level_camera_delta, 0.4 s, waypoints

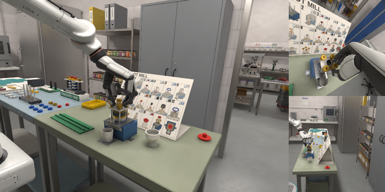R -97 201 669, 0 100 0, 97 0 24, 27, tips 21 42 176, 34 91 178, 9 91 178, -14 57 94, -30 55 85. Base. Camera 371, 1 25 97, 100 -5 0

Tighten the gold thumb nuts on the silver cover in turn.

R500503500500500500492t500504501i500494500m500498500r500500500l500500500
